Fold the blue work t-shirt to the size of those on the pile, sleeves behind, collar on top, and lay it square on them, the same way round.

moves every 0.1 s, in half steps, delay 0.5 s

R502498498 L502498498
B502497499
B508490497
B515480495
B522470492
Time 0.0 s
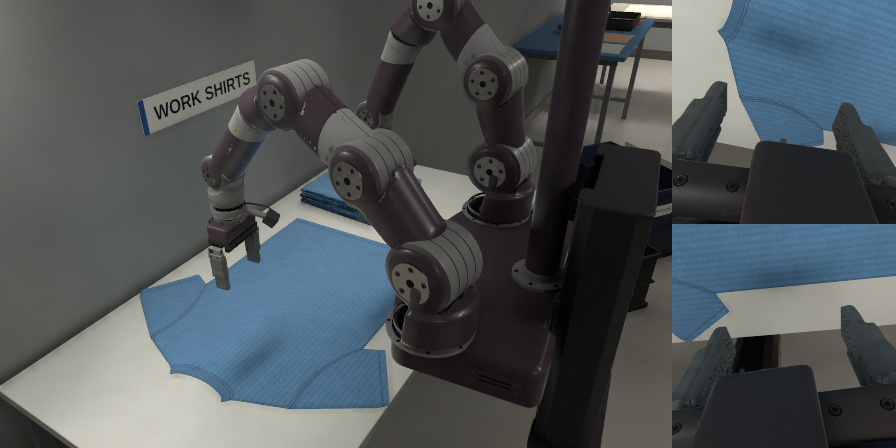C530 R517658534500600500547500589094e545542513 L443665486500600500548500588094e482562451

B528461489
B532455488
B535452487
B536450486
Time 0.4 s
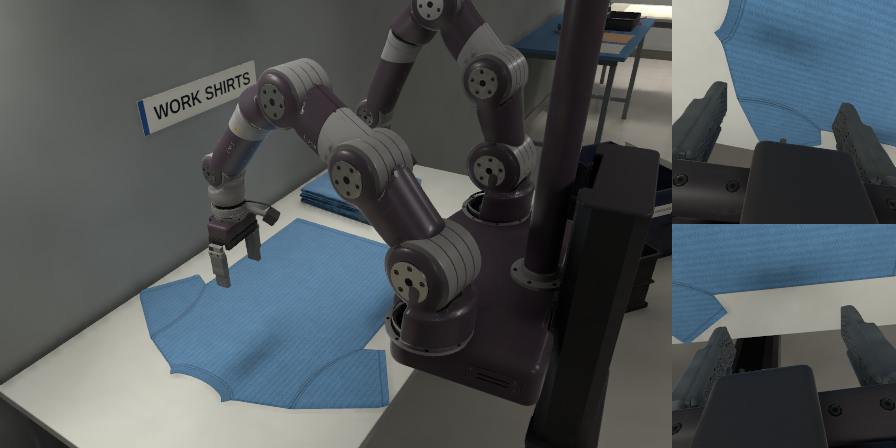C530 R517658537500600501547499588094e545542515 L443664489500600501548500588094e482562453

B535450486
B533454487
B530459489
B525465491
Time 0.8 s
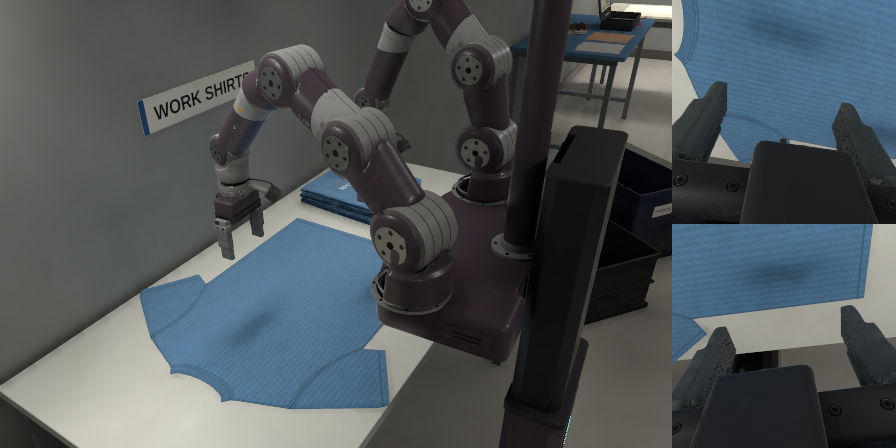C530 R517659562500600500550500587094e545542536 L442665517500600500551500586094e480562476

B519474493
B512484495
hold
hold
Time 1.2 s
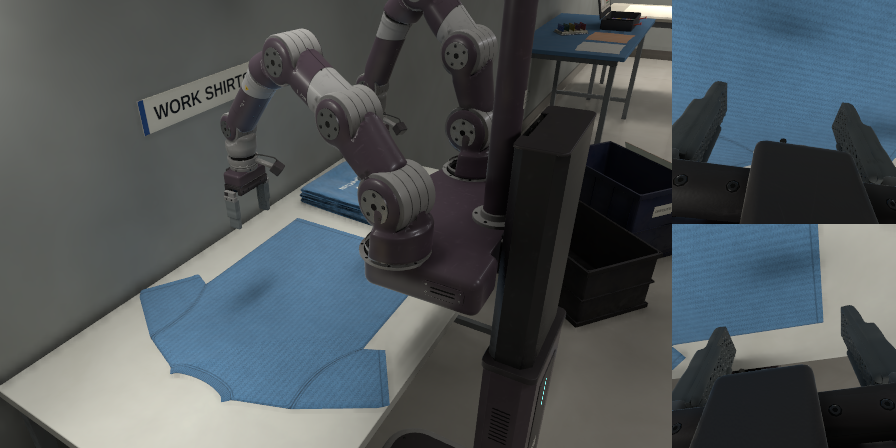C530 R519659590500600500554500584094e546542563 L442665548500600500555500584094e478562506

hold
hold
hold
hold
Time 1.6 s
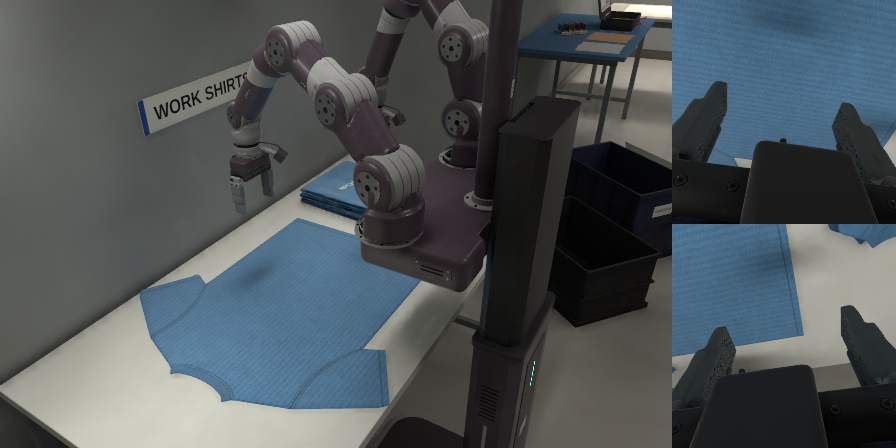C530 R520659603500600500555500583094e546541578 L442665563500600500556501583094e477562523

hold
hold
hold
R500502496 L500502496
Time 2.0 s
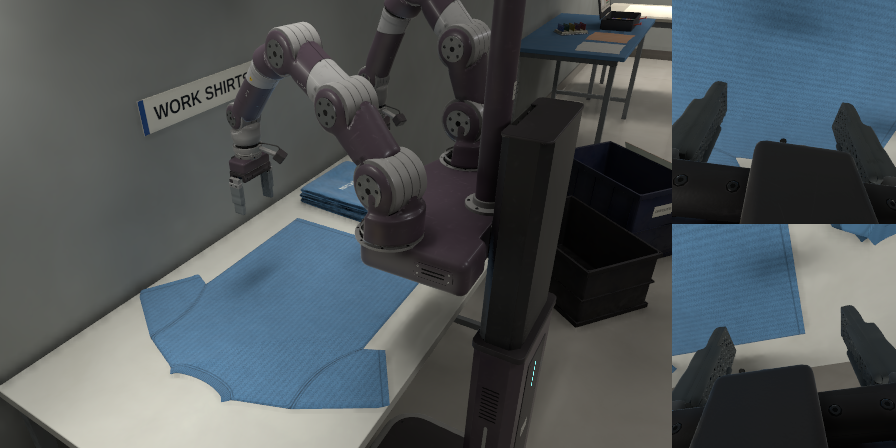C530 R520658601500600500555499583094e546541578 L442664561500600500556500583094e477562523

R500512500e498514502 L500512500e498516502
R500526500e500530500 L500526500e500530500
R502540498e500540500 L502540498e500542500
R502548498e496546504 L502548498e498548502
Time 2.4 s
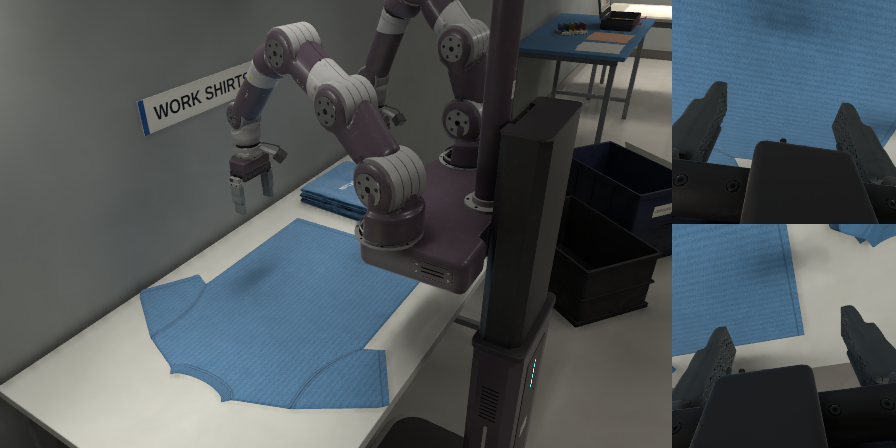C530 R520658602500600500555500583094e546542578 L442665562500600500556500583094e477562523

R502550498e494548506 L502548498e498548504
R502542498e498544502 L502542498e498544502
R502538498e498542500 L502540498e498542502
R502538498e498540502 L502538498e498542500
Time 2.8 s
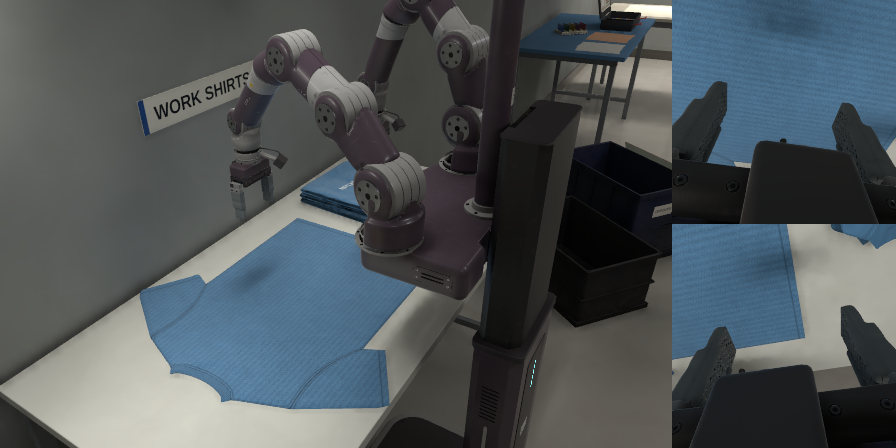C530 R520663602500600500555500583094e546545579 L442669562500600500556500583094e477565523

R500536498e500540500 L500536498e500540500
R500538498e500542500 L500538498e500540500
R502538498e500540500 L502538496e500542500
R502538498e500540500 L502536498e500542500
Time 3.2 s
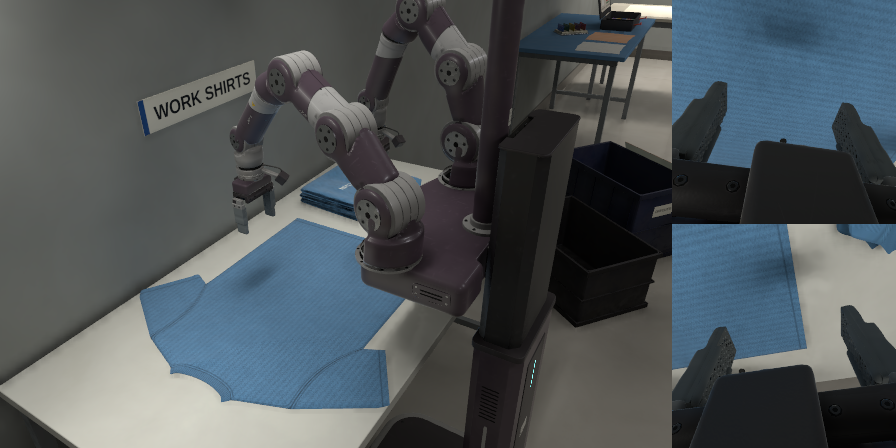C530 R520674602500600500555500583094e545555579 L442680562500600500556500583094e477575523

R500528498e506536494 L502528498e502536498
R500516498e506524494 L502516498e502524498
hold
hold
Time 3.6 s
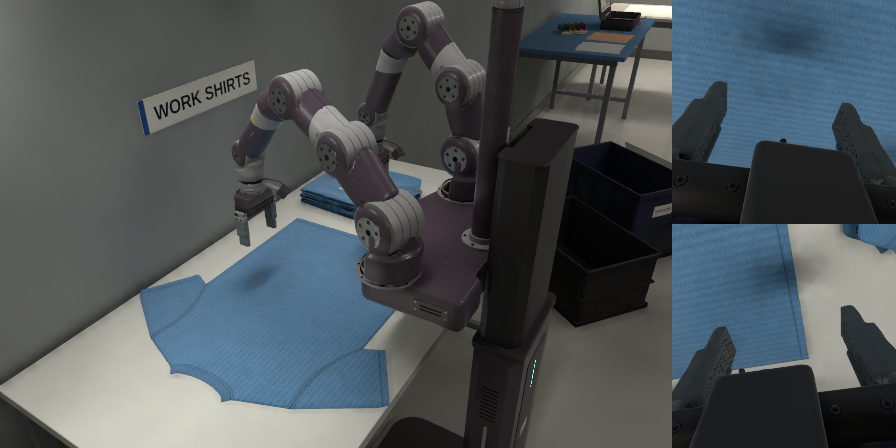C530 R520683602500600500555500583094e545564579 L442689562500600500556500583094e477585523

hold
hold
L500500498
R492498502500500500470 L490500496500500502470
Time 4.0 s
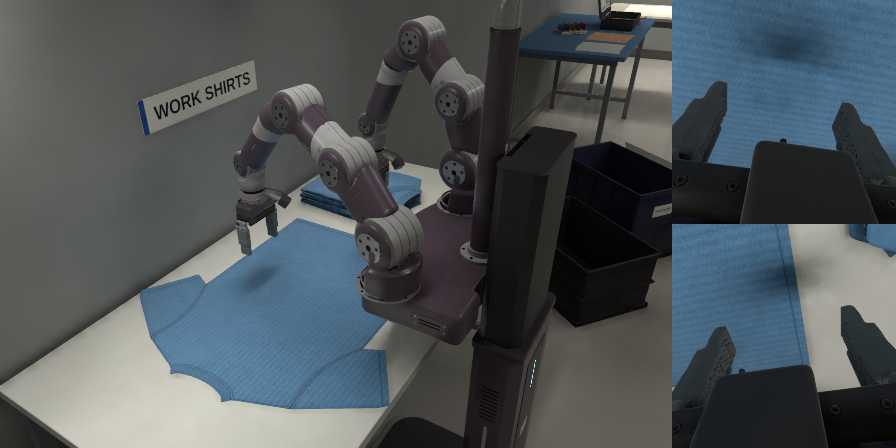C530 R520688602500600500555500583094e546572578 L442695562500600500556500583094e477592523

R474500514502500502500 L470500494502500502500
R456502525504500506500 L450502493504500504500
R440504531504500506500 L434504491504500506500
R432506537504500508500 L426504489504500508500
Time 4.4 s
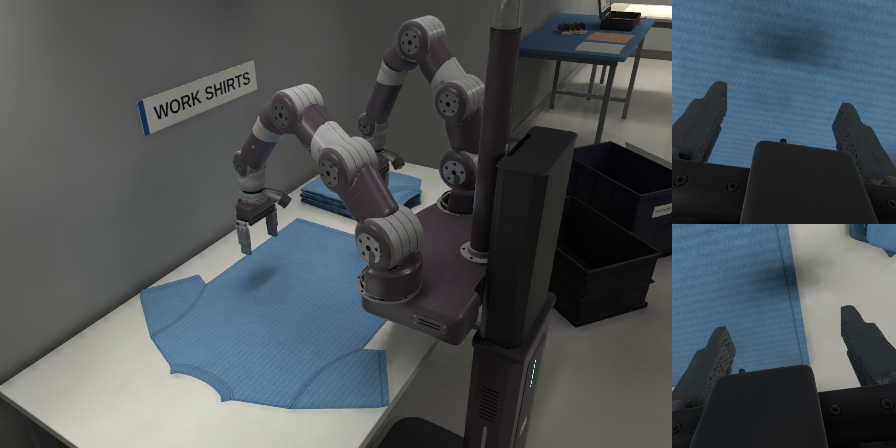C530 R520688602500600500555500583094e546572578 L442695562500600500556500583094e477592523

R427508541506500510500 L418506487506500508500
R423510543508500510500 L414508487506500510500
R419514545508500510500 L412510487506500512500
R421518545508500512500 L412512487508500512500
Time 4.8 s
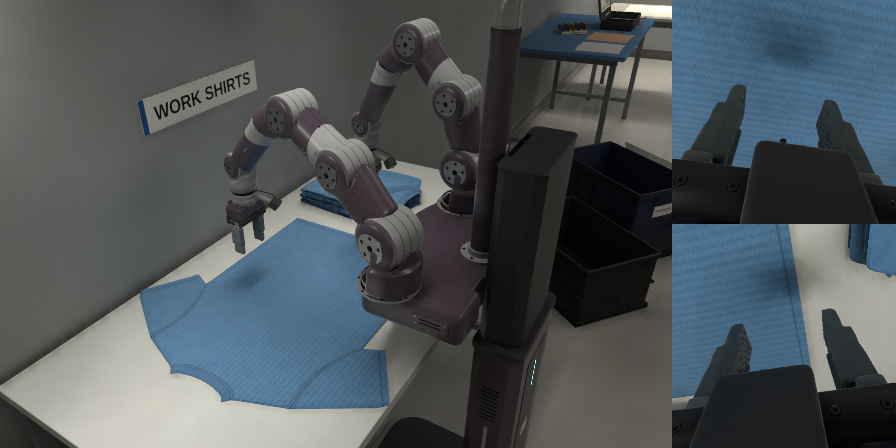C530 R513689607498600502555500583064e543573580 L434695561498600502556500583064e474594522

R423520543508500514500 L414516489508500512500
R427524541508500514500 L418520489508500512500
R433528539508500512500 L424522489508498514500
R438530535508500512500 L432524491508498514500
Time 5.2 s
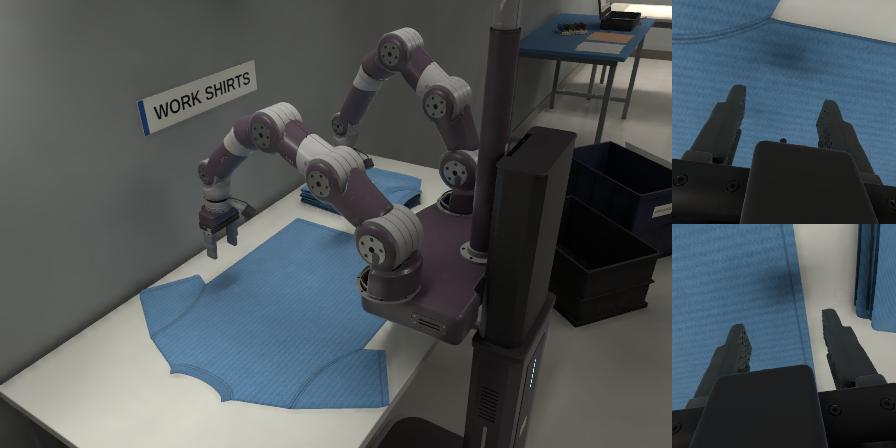C530 R495691616492600506555499583064e535579585 L415697559492599506556500583064e466600520

R444534531508500514500 L440526493508500514500
R452536529510500514500 L448530495508500512500
R460538525510500512500 L456532495508500512500
R468538518508500512500 L464532496508500512500
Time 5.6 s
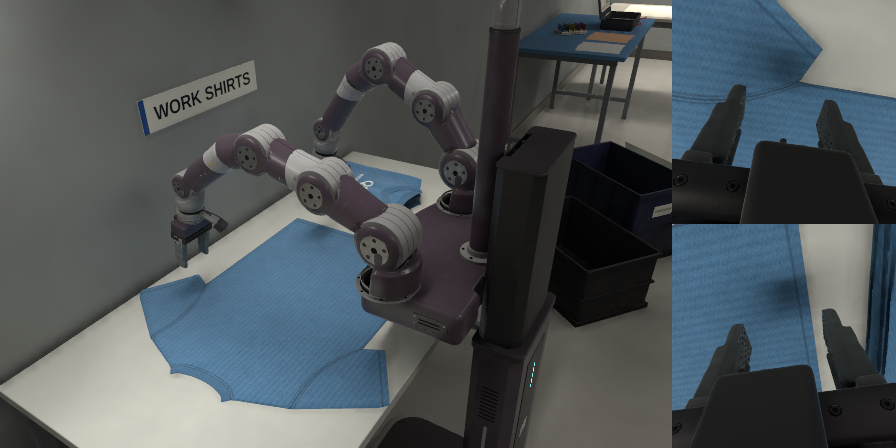C530 R478697626484598511555500583064e526588590 L396701556484598511556500583064e458610517

R476538514506500512500 L472530496506500512500
R482536512506500510500 L480528498506500510500
R488534508506500510500 L488528500506500508500
R492532504506500508500 L492524500504500508500
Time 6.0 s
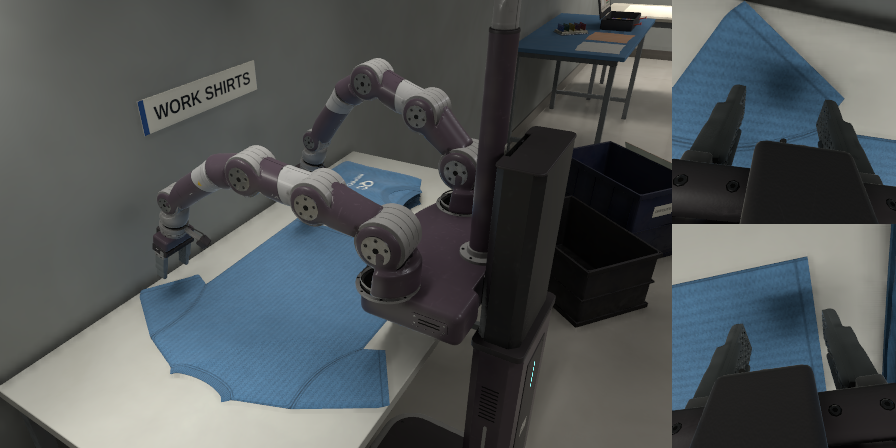C530 R467704632476596516555500583064e519598594 L384707555476596516556500583064e452621515

R494526504504500506500 L494520498504498506500
R498516502504500506500 L498514498504498504500
R502508500
hold
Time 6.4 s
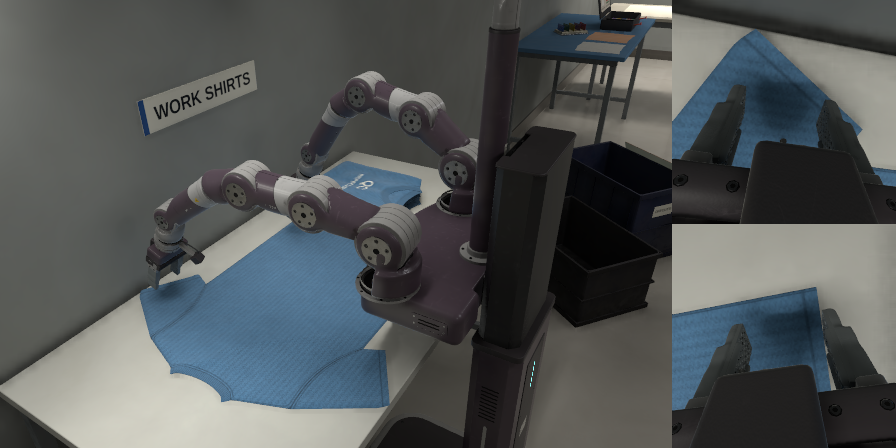C530 R460714636469593521555500583064e516607597 L377715554469593521556500583064e450628513

hold
hold
hold
hold
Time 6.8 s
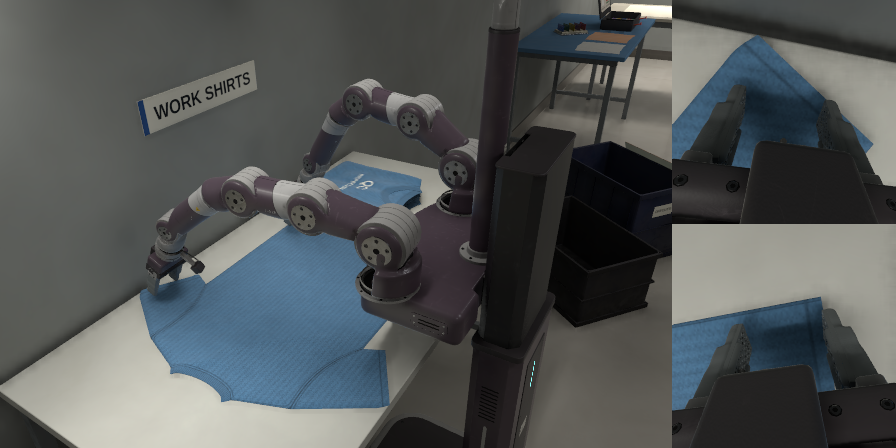C530 R459719636465591524555500583064e514612598 L375719554465591523555500583064e449632513

R504496498 L504496500
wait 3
L502498498
R500504500 L500502498
R498510500 L500508498
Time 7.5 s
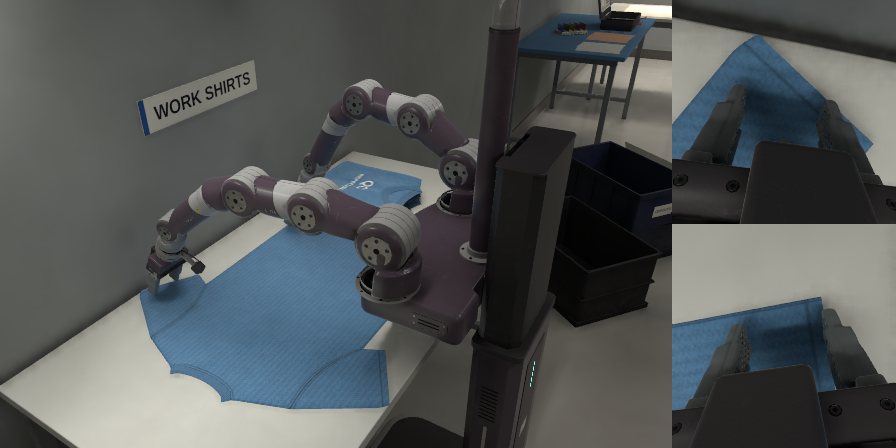C530 R459719636465590524555500583064e514612597 L375719554465591523555500583064e449632513

R498514500 L498514496500502502500
R496514502500500500500 L498516496
R496512500 L498514498
R496512500 L498510498
R498508500500500500500 L502508498
